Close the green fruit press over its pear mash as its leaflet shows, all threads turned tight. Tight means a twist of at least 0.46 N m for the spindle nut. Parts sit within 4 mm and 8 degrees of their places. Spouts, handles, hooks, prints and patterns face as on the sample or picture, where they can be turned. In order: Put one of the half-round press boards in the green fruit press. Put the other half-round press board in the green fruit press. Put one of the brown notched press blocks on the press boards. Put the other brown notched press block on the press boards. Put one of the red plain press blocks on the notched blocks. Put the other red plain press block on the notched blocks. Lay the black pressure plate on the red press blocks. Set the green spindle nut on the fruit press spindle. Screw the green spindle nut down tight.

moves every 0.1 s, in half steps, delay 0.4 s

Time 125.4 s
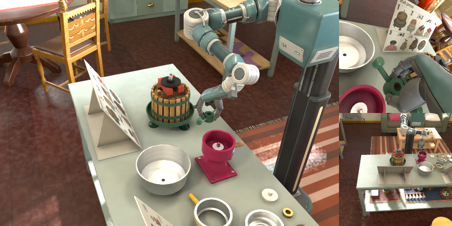C537 R539684496500600499408500540029t515525624i524567625m506570625r490542556l478542551e537617561

R467482570500540500500
R467480570500540500500
R467480570500538500500
R467480570502538500500
R467480570502540500500
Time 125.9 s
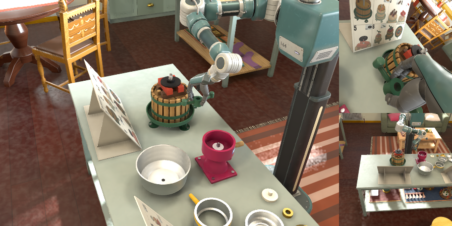C537 R531680512500600500425500566029t516525624i523567625m506570625r490543556l478542551e534611575

R467480570502540500500
R467482570502538500500
R467482570500538500500
R467482572500540500500
R467482572502540500500
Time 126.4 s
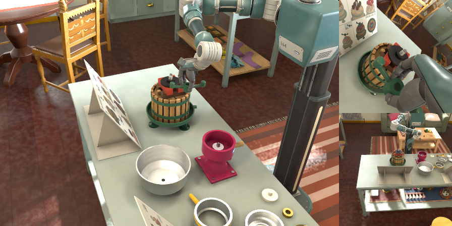C537 R520674532500600500455500589029t516525624i523567625m506570625r490543556l478542551e534609592

R469486570502538500500e508382474
R471490564502536500500e506388468
R467486562500536504500e504430474
R477500548500526502500
R492514526500512500500
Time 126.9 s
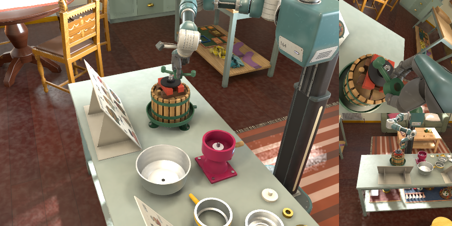C537 R510670551500600500488500599029t516525624i523567625m506570625r490543556l478542551e536607607

R500514510
R504504500502502500500
hold
hold
Rt501528490
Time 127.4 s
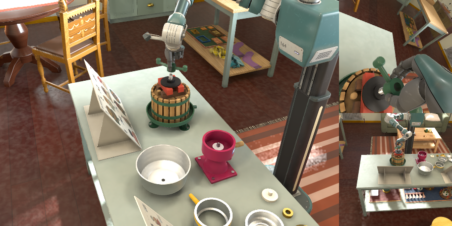C537 R504670563500600499511501599029t516525624i523567625m506570625r490543556l478542551e540592610

R504502500500500498500
R504506500498500496500
R504510500498500496500
R504512500498500496500
R504512500
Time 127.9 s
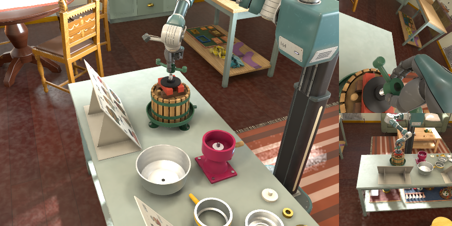C537 R504670563500600500512500599029t516525624i523567625m506570625r490543556l478542551e539593610

R504510500
R504510500
R504510500
R504512500
R506510500
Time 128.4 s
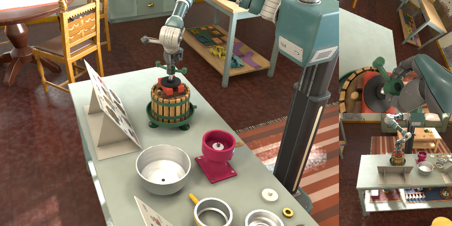C537 R504673563503600498512501599029t515525624i523567625m506570625r490543556l478542551e539594610

R506510500
R506510498
R506512498
R506498500
hold
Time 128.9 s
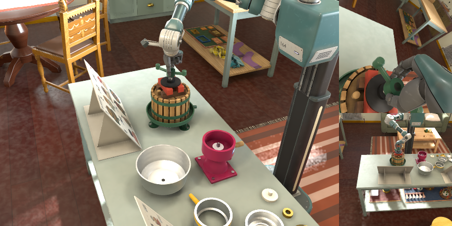C537 R504676563503600499512501599029t515525624i523567625m506571626r490543556l478542551e539596609

hold
hold
hold
hold
R508500502500538500500
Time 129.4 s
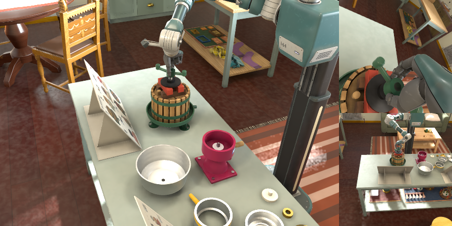C537 R503676563503600499512501599028t515525624i523567625m506571625r490543556l478542551e539596609

R510500502500576500500
R514500502500598500500
R518502502500592500500t502521494i499490497m500489496
R518502500500558498500t501507499i500496499m500496499
Rt500499500i500501500m500501500
Ri500502500
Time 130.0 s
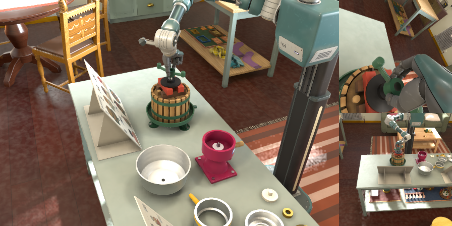C537 R504676563503600498536501593029t515525624i523567625m506571625r490543556l478542551e538598609

Rt500499500i499502500m500502500
Rt500499500i499502500m500502500
Rt500497500i500504500m500504500
Rt500497499i500503500m500502500
Rm499500500r500500501l500500501
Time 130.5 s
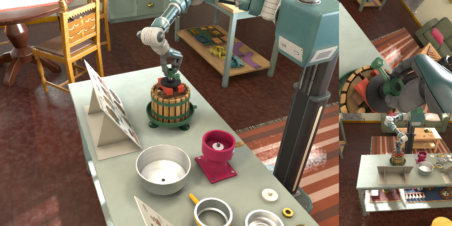C537 R504676564502600496573501568032t515523624i524568625m507572626r490543556l478542551e538601610

Rt500499500i500501500m500499500r500499502l501498503
Rm500499500r500498506l501497503
R514494498r500499504l501497504
R514486496502496500500l500499505
R512474490504496500500r500500502l500501504
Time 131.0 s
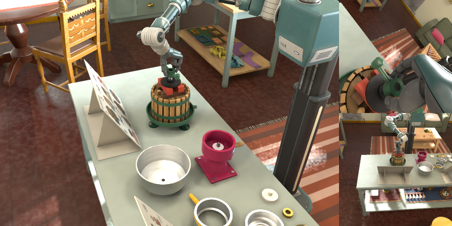C537 R504676564502600496573501569039t515519624i523573625m506575626r490543557l478542552e538601610

R508470480506496502500t500502500i500498500m500497500r500499505l500501503
R494474474506496500500t500508500i500492500m500491500r500499504
R480484470504494498500t500511500i500488500m500499499
R472500470502492496500t500511500i500488500m500501499
R472514474502490496500t500510500i500495500
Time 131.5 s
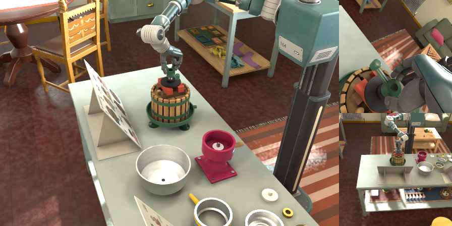C537 R504672563501600498573501569040t515519624i523574625m506575626r490541563l478539558e538599610

R482528490t500503500i500495500
R500538510500488496500t500503500e487542424
R518538532i500498500m500498500e491536452
R533532546500490498500t501510497i499495498m500494499r500500498l501500499
R551520553500492498500t500502500i500499500m500496500r500500501l501500500
